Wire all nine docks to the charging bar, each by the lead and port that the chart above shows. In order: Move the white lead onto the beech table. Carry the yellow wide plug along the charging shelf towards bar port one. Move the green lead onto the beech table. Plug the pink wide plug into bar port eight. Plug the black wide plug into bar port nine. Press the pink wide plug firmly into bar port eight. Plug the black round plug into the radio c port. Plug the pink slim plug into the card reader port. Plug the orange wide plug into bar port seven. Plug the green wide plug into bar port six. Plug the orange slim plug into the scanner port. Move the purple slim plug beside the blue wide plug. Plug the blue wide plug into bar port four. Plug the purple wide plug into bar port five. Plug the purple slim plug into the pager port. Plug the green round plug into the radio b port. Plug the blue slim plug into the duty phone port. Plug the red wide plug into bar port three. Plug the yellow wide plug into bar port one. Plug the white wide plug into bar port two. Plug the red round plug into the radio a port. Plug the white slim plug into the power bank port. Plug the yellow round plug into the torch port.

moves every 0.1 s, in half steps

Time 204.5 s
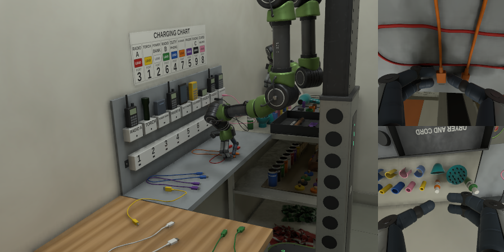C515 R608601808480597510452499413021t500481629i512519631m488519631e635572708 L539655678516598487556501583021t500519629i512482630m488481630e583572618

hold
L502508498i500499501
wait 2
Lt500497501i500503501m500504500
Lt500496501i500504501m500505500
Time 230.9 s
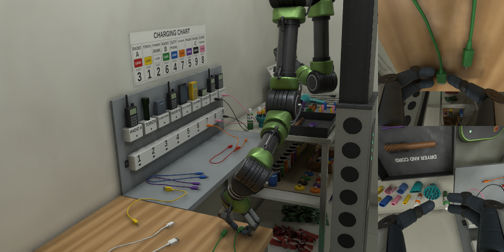C515 R612601774480597511451499413021t500481629i512519631m488519631e639572674 L529655518514598516420502560021t500519629i512481630m488481630e573571570

L500506500
Lt500496500i500504500m500505500
Lt500501501i500499501m500505500
Lt500501501i500499501m500501500
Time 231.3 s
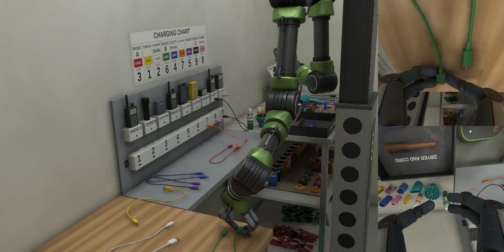C515 R612601774480597510451499413021t500481629i512519631m488519631e639572674 L529655518514598516420501560014t500516629i512484630m488487631e573570570

Lt500497499i500502500m500502499
Lt500494497i500504499m500503498
Lt500492496i500505498m500505497
hold
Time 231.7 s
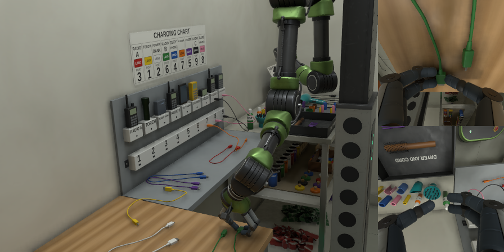C515 R612601774480597510451499413021t500481629i512519631m488519631e639572674 L529655518514598516420502560012t500514628i512485629m488487630e573570570

Li500506498m500505497
hold
L502500500
L500490498500506500500
L495472497500512500500
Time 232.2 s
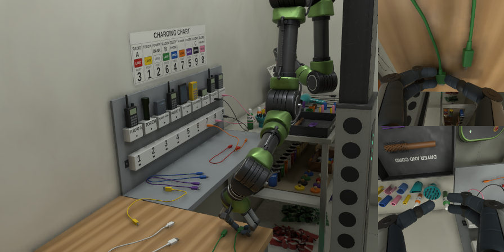C515 R612601774480597511451499413021t500481629i512519631m488519631e639572674 L529655518514598516421502561011t500514628i512485629m488487630e573571570

L490444492498526500500t500495498i500504499m500504498
L485416487492540502500t500497499m500503499
L480388482476556503500
L475368481455570507500t500496498i500505497m500504498
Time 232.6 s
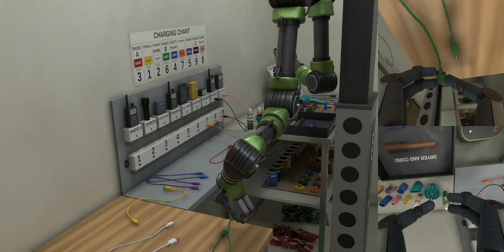C515 R612601774480597511451500413021t500481629i512519631m488519631e639572674 L527643516516599507435505576012t500514628i512484630m488487630e573571571

L474366481437580511500t500495498i500506497
L476374485427586513500t500494497m500505498
L479388486428594509500
L481400488431600502500i500507496m500506497
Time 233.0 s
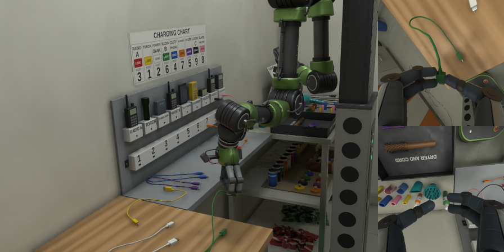C515 R612601774480597511451500413021t500481629i512519631m488519631e639572674 L521619511498591459482540590011t500514628i512485630m488487630e578572583

L481408488437604491500
L483414489441606484500
L483418489447606472500t500495498i500506497m500505498
L484420491452606465500t500496499i500505498m500504498
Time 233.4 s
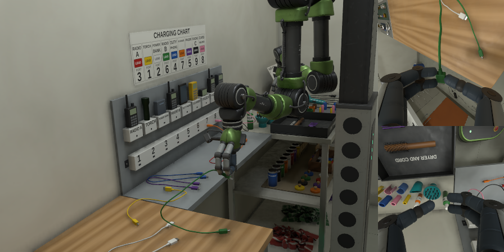C515 R612601774480597511451500413021t500481629i512519631m488519631e639572674 L518604509473575439539566564011t500514628i512485630m488487630e584573590

L486420493454604457500t500495498i500506497m500505498
L486418493457602450500i500507497
L487414495459598441500t500494497m500506497
L487410495464594434500t500493497
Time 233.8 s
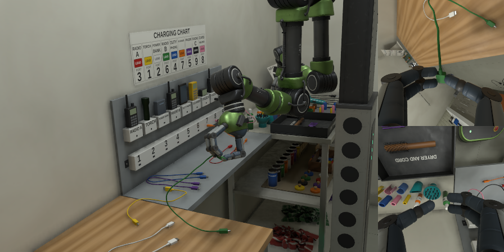C515 R612601774480597510451499413021t500481629i512519631m488519631e639572674 L515589508458570442582557510011t500514628i512485630m488487630e585573590

L485402497466590427500
L485396499470584425500
L486382501472578424500
L486368503475570428500
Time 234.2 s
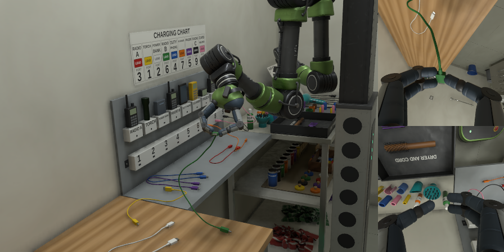C515 R612601774480597511451499413021t500481629i512519631m488519631e639572674 L512574508462577448591520464011t500514628i512485630m488487631e578572584

L485352507479562439500
L485344515482556453500
L481340528483552467500
L478344543482550473500
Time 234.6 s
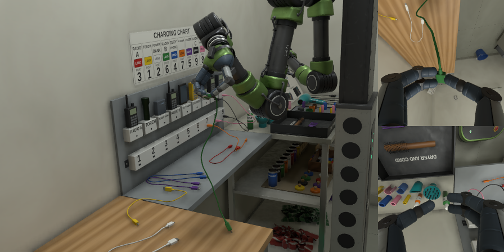C515 R612601774480597511451500413021t500481629i512519631m488519631e639572674 L508545511469581451571486431011t500514628i512485630m488487631e562570576

L470360570482548471500
L461384596480546463500
L453418624484546461500
L448446644486546462500
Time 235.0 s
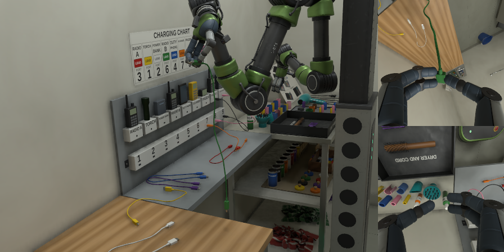C515 R612601774480597511451500413021t500481629i512519631m488519631e639572674 L501526527472582451545466417011t500514628i512485630m488487631e545564577

L451472655491548467500
L454486659492552471500i500508496
L460496660495554477500
L466498660496556480500
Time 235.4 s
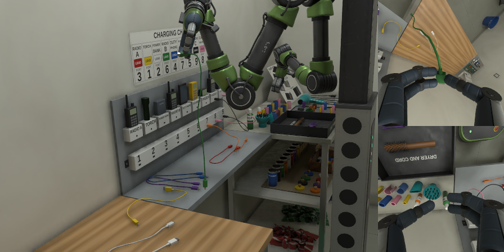C515 R612601774480597511451500413021t500481629i512519631m488519631e639572674 L493523555472584454512456411011t500514628i512485630m488487631e540563590

L473500663496558482500
L479500664497560484500
L488502666497564484500
L496502666497566486500
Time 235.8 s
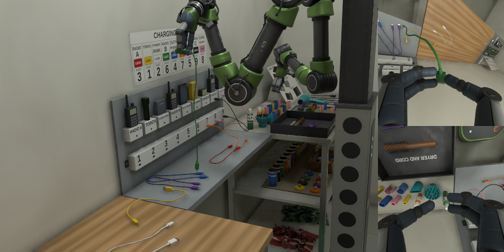C515 R612601774480597511451500413021t500481629i512519631m488519631e639572674 L489523583465586463476454415011t500514628i512485630m488487631e543562604

L508502666495566485500
L520502663495566485500
L534504662493568485500
L546506660491570486500
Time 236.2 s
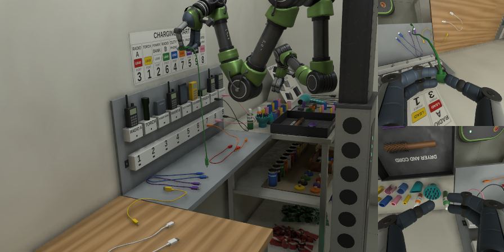C515 R612601774480597511451500413021t500481629i512519631m488519631e639572674 L492523608461588472446454430011t500514628i512485630m488487631e548562615

L559510655488572484500
L569514651488574484500t500495498i500508495
L576522646488576484500
L582532638488578484500
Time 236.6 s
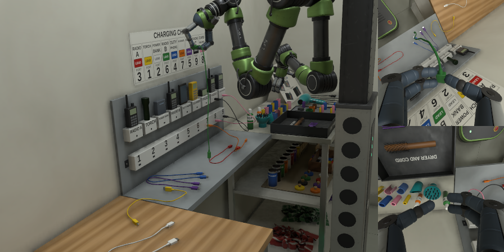C515 R612601774480597510451499413021t500481629i512519631m488519631e639572674 L504526638459590484416456468011t500514629i512485630m488487631e558562623

L584550629494578481500
L586570619499576476500
L583592605511570467500
L579608592520562457500
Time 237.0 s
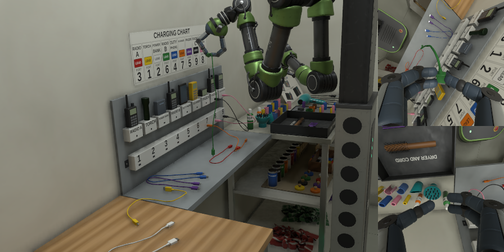C515 R612601774480597510451499413021t500481629i512519631m488519631e639572674 L518538659468595500405468507011t500514629i512486630m488488631e568565621

L571618577530544447500
L567626566532526440500
R500498498 L564634560522504450500
L561642559511488467500
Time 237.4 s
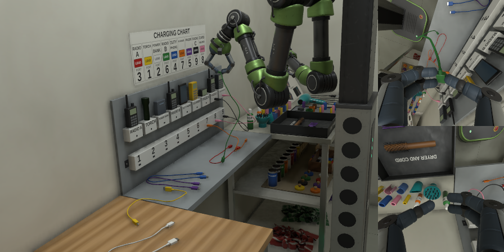C515 R612601774480597510451499413021t500481629i512519631m488519631e639572674 L530559671498599516402495518011t500514629i512486630m488488631e571569610

L557648559503474483500
L551654559502462491500
L538658555503452495500
L526658554505442497500
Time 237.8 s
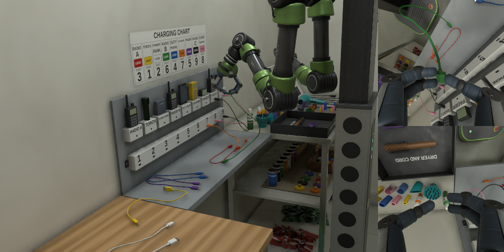C515 R612601774480597510451499413021t500481629i512519631m488519631e639572674 L538585682500599517400500496011t500514629i512486630m488488631e577571602

L507658554509432494500
L491656555513422493500
L469650556515416495500
L448642556514414497500
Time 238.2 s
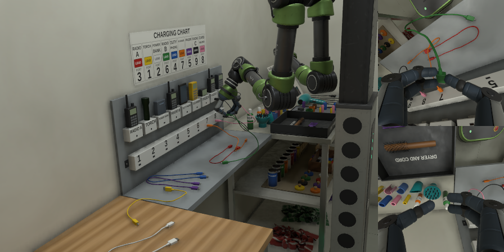C515 R612601774480597510451499413021t500481629i512519631m488519631e639572674 L535611692494597522412505452011t500514629i512486630m488488630e577571605

L426626554514420499500
L409608554513430501500
L408582548511448506500
L413558541510464508500
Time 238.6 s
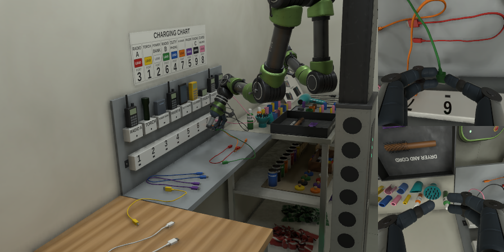C515 R612601774480597510451499413021t500481629i512519631m488519631e639572674 L522628701485596524435509425010t500514629i512486630m488488630e571566620

L433536530508478507500
L451520520505488505500
L473508510
L488502502t500495498i500506497m500504498
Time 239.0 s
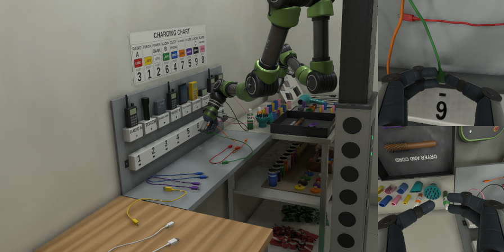C515 R612601774480597510451499413021t500481629i512519631m488519631e639572674 L512634706480595525442509419011t500514629i512486630m488488630e566562627

L498500498500500502500t500496498i500505497m500503498
hold
L502498498
hold
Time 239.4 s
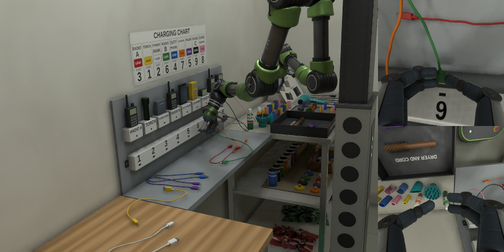C515 R612601774480597510451499413021t500481629i512519631m488519631e639572674 L512634706479595525442509419011t500514629i512485630m488488631e566562628

hold
hold
L501498496
hold
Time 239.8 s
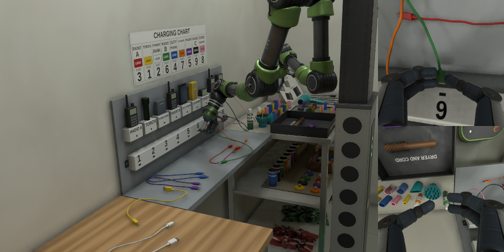C515 R612601774480597510451499413021t500481629i512519631m488519631e639572674 L512634706479595525442509419011t500514629i512485630m488488631e566562628

hold
hold
L492488500508504500500
L484480501516510499500
L478476501522512497500
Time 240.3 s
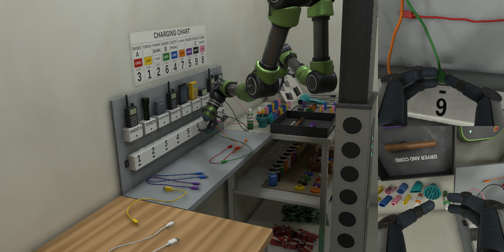C515 R612601774480597510451499413021t500481629i512519631m488519631e639572674 L511633706479594527441510420011t500514629i512485630m488488631e566563625

L480480500520512498500
L486488501516508499500
L490496502510504498500
L495500503
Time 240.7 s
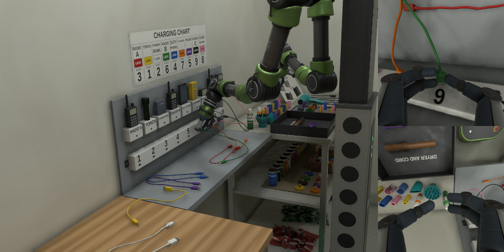C515 R612601774480597510451499413021t500481629i512519631m488519631e639572674 L508630707483591539437520425011t500514629i512485630m488488631e566565621

L496500503
L498500502
L496500499502500500500
L496500499507500496500
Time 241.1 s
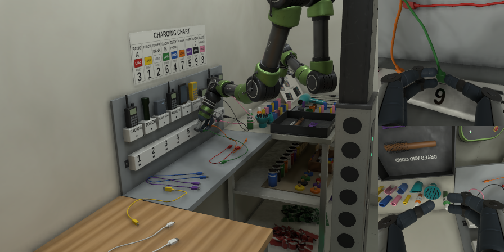C515 R612601774480597510451499413021t500481629i512519631m488519631e639572674 L507630708483590540437521426011t500514629i512485630m488488631e565565622

L494498499511500494500m500504498
L494498501500498500500t500495498i500506497m500505497
L494498501488498509500i500507497
L496498503489500508500t500494498m500506497
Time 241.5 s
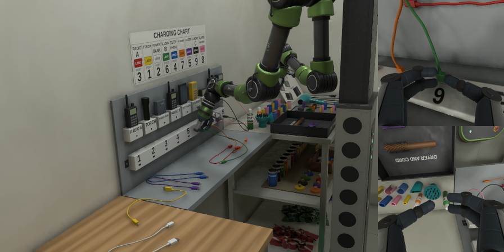C515 R612601774480597510451499413021t500481629i512519631m488519631e639572674 L507630708484590540437522425010t500514628i512485629m488487631e565564622

L496498501498500502500
hold
hold
L496498499502500500500
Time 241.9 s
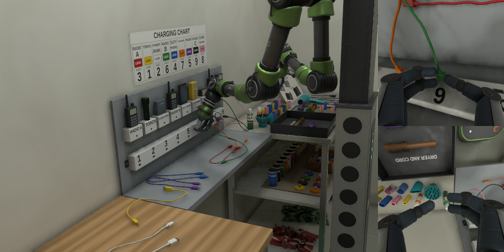C515 R612601774480597510451499413021t500481629i512519631m488519631e639572674 L507630708483590539437520425010t500513628i512485630m488487631e565564622

hold
hold
L494498501498500500500t500491495i500511494m500510494
L492498502t500485490i500515491m500514491
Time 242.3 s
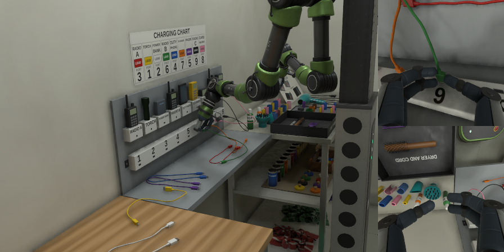C515 R612601774480597510451499413021t500481629i512519631m488519631e639572674 L507630708483590539437521425010t500513628i512485630m488487631e565564622

L489498504i500516491
L485498505t500485490m500515490
L481496508500500502500
L480496510i500517491
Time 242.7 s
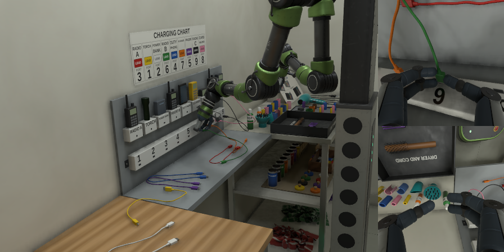C515 R613601774480597511451499413021t500481629i512519631m488519631e639572674 L507631708483591538437520425009t500512627i512485630m488487631e565564623

L478496511t500484489i500515493m500515491
L476496513
hold
hold
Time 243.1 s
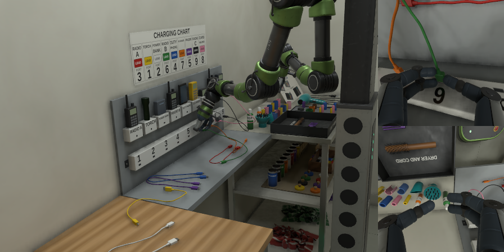C515 R613601774480597511451499413021t500481629i512519631m488519631e639572674 L506630708483591538437520425009t500512627i512484630m488487631e564563624

hold
hold
L481498508503500504500
L485498507504500507500
L487500507501500514500
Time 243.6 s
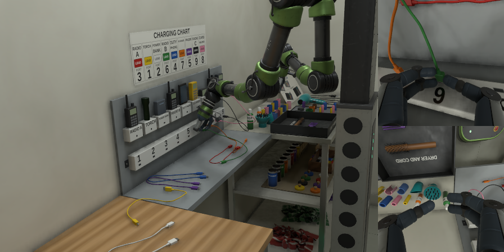C515 R613601774480597511451499413021t500481629i512519631m488519631e639572674 L506630708482590539436519425010t500512627i512484630m488487631e565564623

L489500506499500516500
L487500507508500511500
L485500507516500501500
L483500508512500499500
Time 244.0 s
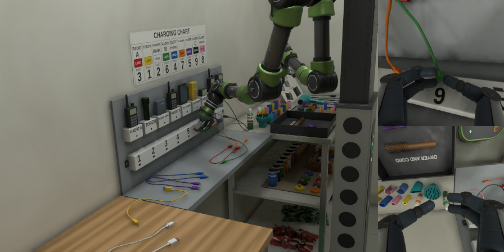C515 R612601774480597510451499413021t500481629i512519631m488519631e639572674 L506631708476588541435517426009t500512627i512484629m488487631e567565621

L480498510502500502500
L478498511496500503500
L478498513496500501500
hold
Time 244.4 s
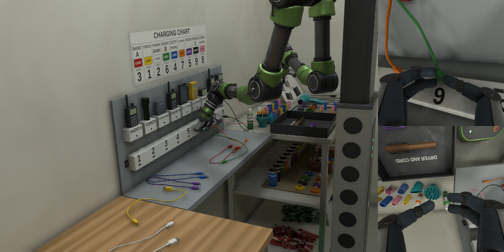C515 R613601774480597511451499413021t500481629i512519631m488519631e639572674 L506631708477588542435518426010t500512627i512484630m488487631e566565621

L478496513
hold
hold
L483496508
L491498504
